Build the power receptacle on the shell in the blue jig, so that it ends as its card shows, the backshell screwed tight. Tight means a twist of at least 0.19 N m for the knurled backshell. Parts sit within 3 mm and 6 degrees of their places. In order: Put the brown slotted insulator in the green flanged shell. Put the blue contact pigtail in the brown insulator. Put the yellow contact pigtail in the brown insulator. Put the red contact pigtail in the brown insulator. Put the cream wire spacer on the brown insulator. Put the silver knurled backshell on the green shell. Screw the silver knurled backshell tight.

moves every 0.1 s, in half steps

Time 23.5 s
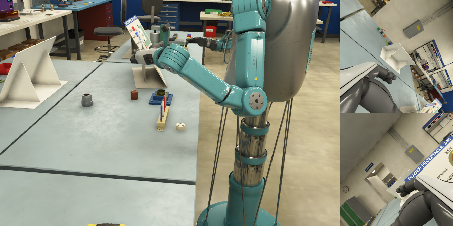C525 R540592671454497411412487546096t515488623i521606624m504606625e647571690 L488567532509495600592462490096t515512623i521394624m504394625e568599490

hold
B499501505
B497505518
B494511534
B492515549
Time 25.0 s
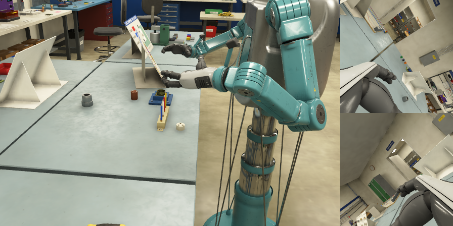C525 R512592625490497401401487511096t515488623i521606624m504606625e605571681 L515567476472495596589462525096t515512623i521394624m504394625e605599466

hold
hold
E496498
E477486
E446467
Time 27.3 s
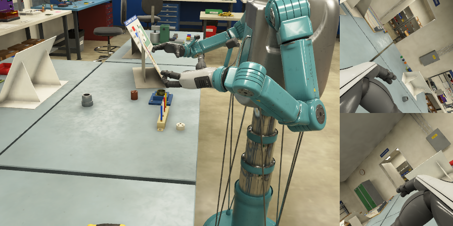C525 R498594628470509405406478527096t515488623i521606624m504606625e601573680 L515567475472495596589462525096t515512623i521394624m504394625e605599466

R396518528538540504500e451510490
R390522531544540499500e443510488
R390524529550538494500e438506486
R393526527556532486500
R405528519560524478500e425494483
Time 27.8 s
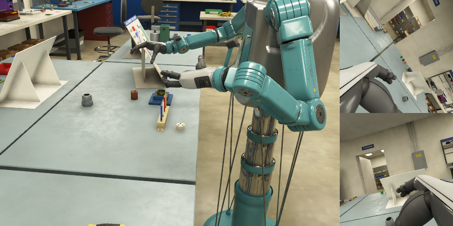C525 R469602636446547430416466542096t515488623i521606624m504606625e585575677 L515567475472495596589462525096t515512623i521394624m504394625e605599466

R418526513562516472500e422488482
R434520505562504468500e422480482
R453514498562494463500e424472481
R471504494560486462500e429466481
R485496492555480462500e436460482
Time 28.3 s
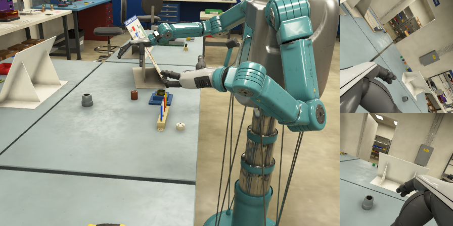C525 R456607638467589467406474522096t515488623i521606624m504606625e565569672 L515567475472495596589462525096t515512623i521394624m504394625e605599466

R497488493550476465500e441458484
R505482493544474468500e448458485
R511480495536474469500
R513478494528476475500
R510480497520482481500
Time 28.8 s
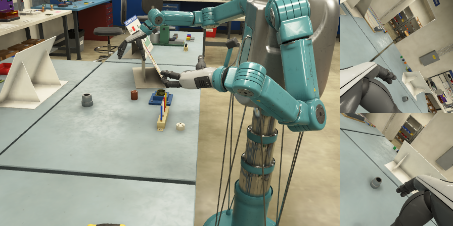C525 R459603637496600496400496495096t515488623i521606624m504606625e553559668 L515567475472495596589462525096t515512623i521394624m504394625e605599466

R508488498513488489500
R504494500506494495500
hold
hold
hold
R499506498 L500504500
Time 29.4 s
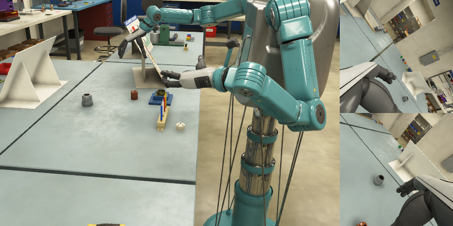C525 R460602637500600500400500491096t515488623i521606624m504606625e551557667 L515567475472495596589462525096t515512623i521394624m504394625e605599466

R500516500e499530494 L500516500e510508489
R500532500e498554492 L500532500e517520481
R500546500e498568492 L498546501e518530482
R497554499e500570491 L498554501e515534490
R498554501500500500500e498566492 L500554500e513536494
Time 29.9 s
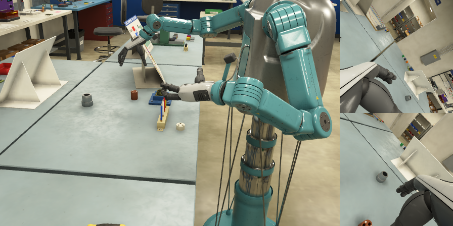C525 R460612637500600500400500491096t515488623i521606624m504606625e552570665 L515578475472495596589462524096t515512623i521394624m504394625e609604463

R500550500e497562495 L500548500e508536494
R502544499e498556496 L500542500e505536493
R500542500e497554499 L500540500e505536493
R500544500e496556497 L500544500e506536495
R500542500e496556497 L500544500e506536495
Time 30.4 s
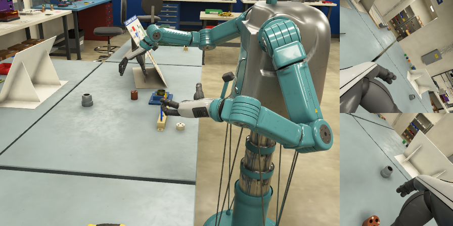C525 R460624637500600500400500491096t515488623i521606624m504606625e551585665 L515590475472495596589462525096t515512623i521394624m504394625e611614462

R500542500e496556497 L500544500e506536495
R500536500e496556497 L502538499e505534493
R500526500e496552497 L502526499e504528489
Re496532495 Le504512489
R500500500
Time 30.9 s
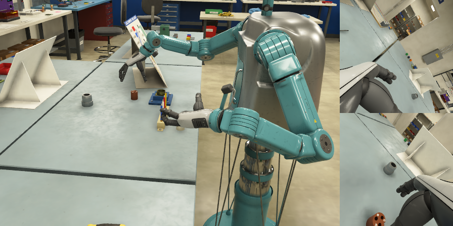C525 R460630637500600500400500491096t515488623i521606624m504606625e550598664 L515596475472495596589462525096t515512623i521394624m504394625e612621460

hold
hold
hold
hold
R500512500t500505501i500495501m500494500
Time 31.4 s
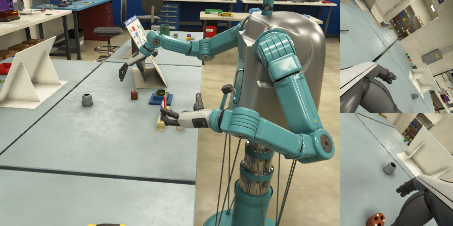C525 R460631637500600500400500491096t515488623i521606624m504606625e550598664 L515596475472495596589462525096t515512623i521394624m504394625e612621460

R501524502t500511501i500489501m500489500
R502544504t500511501i500488501m500488500
R500558504t500512500i500488500m500488500
R500560504t500512500i500489500m500488500
R501552502t500512500i500489500m500488500
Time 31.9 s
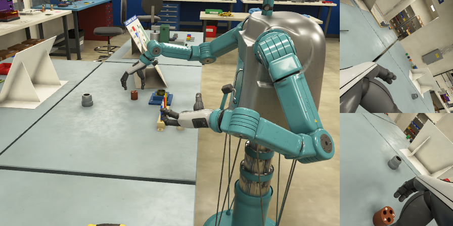C525 R460643638500600500400500491065t515506624i521586626m504587625e552602662 L515596475472495596589462525096t515512623i521394624m504394625e612621460

R500538500t500512500i500489500m500488500
R500528500t500507500i500497500m500498500
R500516500t500499500i500499500m500499500
R500506500t500502500i500498500m500497500
Rt500509499i500492499m500495499
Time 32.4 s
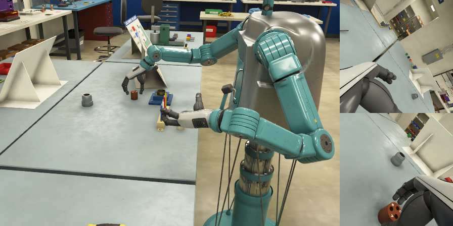C525 R460648638500600500400500491050t515514624i521579626m504579625e553604661 L515596475472495596589462525096t515512623i521394624m504394625e612621460

Rt500501500i500498500m500498500
Rt500504500i500497500m500498500
Rt500502500i500496500m500496500
Rt500504500m500495500
Rt500504500i500495500m500495500
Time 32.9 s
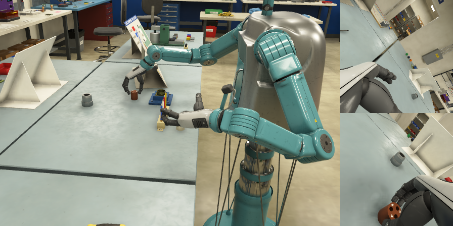C525 R460648638500600500400500491037t515520624i521572625m504574625e553604661 L515596475472495596589462525096t515512623i521394624m504394625e612621460

Rt500504500i500496500m500495500
Rt500504500i500496500m500495500
Rt500504500i500495500m500495500
Rt499500500i500499500m499500500
Rt500507498i500496499m500499499
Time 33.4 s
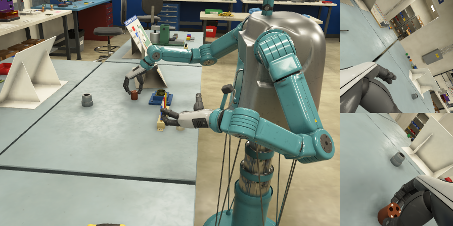C525 R460648638500600500400500491032t515522625i521568626m504569625e553604661 L515596475472495596589462525096t515512623i521394624m504394625e612621460

Rt501515497i500492498m500497499
Rt502519495i500489497m501494498
hold
Rt501518496i499488497m500492498
Rt501517496
hold
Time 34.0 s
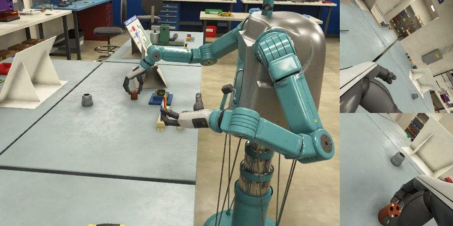C525 R460648638500600500400500491028t515525624i521567625m504569625e553604661 L515596475472495596589462525096t515512623i521394624m504394625e612621460

hold
R500488500
R502470499500498500500
R509444500500490500500
R520430499500480500500
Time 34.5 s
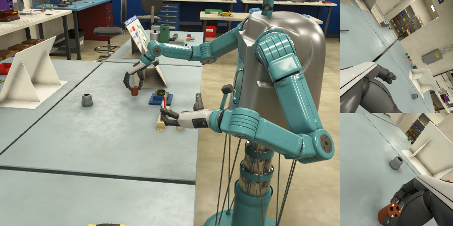C525 R461640638500600500401500486028t515524624i521567625m504569625e553602663 L515596475472495596589462525096t515512623i521394624m504394625e612621460

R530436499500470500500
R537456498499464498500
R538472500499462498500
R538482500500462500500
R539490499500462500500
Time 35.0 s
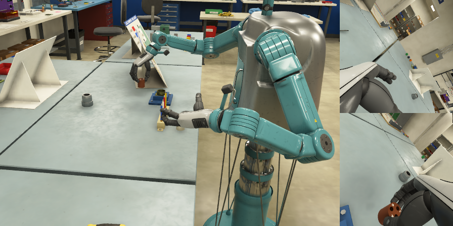C525 R471631638499600500410500456028t515524624i521567625m504569625e558597671 L515596475472495596589462525096t515512623i521394624m504394625e612621460

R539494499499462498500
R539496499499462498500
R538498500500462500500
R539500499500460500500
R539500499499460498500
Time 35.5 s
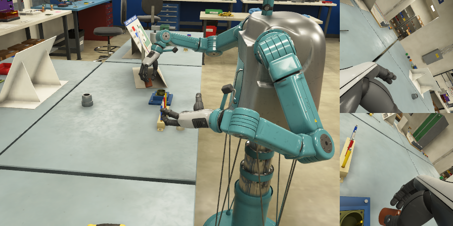C525 R481630637499600500431500427013t516534622i521559623m504565624e563595675 L515596475472495596589462525096t515512623i521394624m504394625e612621460

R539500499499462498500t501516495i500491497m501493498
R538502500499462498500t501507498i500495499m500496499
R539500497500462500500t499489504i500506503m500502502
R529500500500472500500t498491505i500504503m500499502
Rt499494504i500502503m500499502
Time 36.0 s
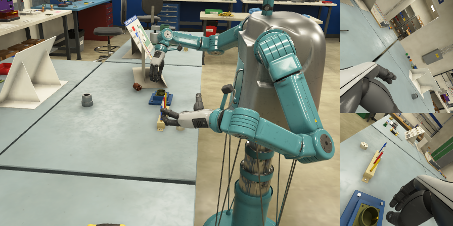C525 R490630637499600500456500410012t515534624i521560625m504562625e565594677 L515596475472495596589462525096t515512623i521394624m504394625e612621460

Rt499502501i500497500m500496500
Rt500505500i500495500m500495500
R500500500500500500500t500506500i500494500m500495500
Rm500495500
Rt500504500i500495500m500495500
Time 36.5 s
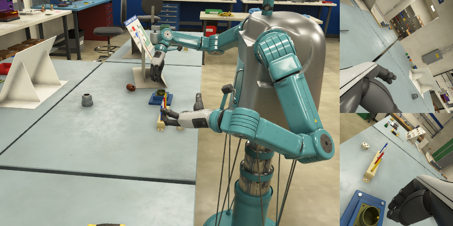C525 R490630637500600500456500410000t515540624i521553626m504554625e565594677 L515596475472495596589462525096t515512623i521394624m504394625e612621460

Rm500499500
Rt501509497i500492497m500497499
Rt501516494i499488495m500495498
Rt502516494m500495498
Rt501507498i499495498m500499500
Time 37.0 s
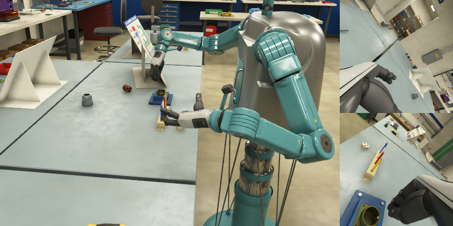C525 R490630637500600500456500410000t514543624i521551625m504550624e565594677 L515596475472495596589462525096t515512623i521394624m504394625e612621460

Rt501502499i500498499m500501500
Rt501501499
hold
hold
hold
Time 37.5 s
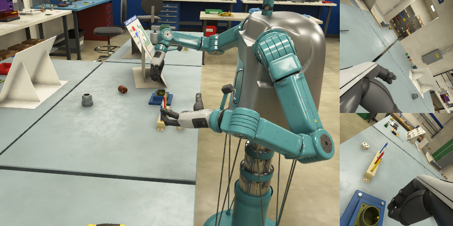C525 R490630637500600500456500410000t514542624i522551625m504551624e565594677 L515596475472495596589462525096t515512623i521394624m504394625e612621460

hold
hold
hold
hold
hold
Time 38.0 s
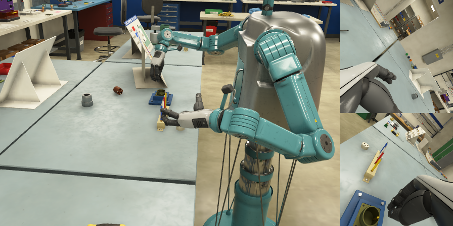C525 R490630637500600500456500410000t514542624i522551625m504551624e565594677 L515596475472495596589462525096t515512623i521394624m504394625e612621460

hold
hold
hold
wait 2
Rt500498501i500505502m500502501
Rt500483503i502520504m500514504
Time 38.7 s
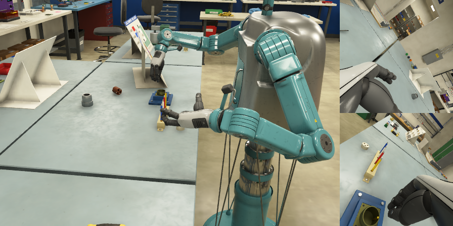C525 R490630637500600500456500410000t514541624i522554627m504553625e565594677 L515596475472495596589462525096t515512623i521394624m504394625e612621460

Rt499468504i504540502m501535505
Rt501458501i502544498m502546501
Rt501464497
Rt501475495
Ri499508497m501511497
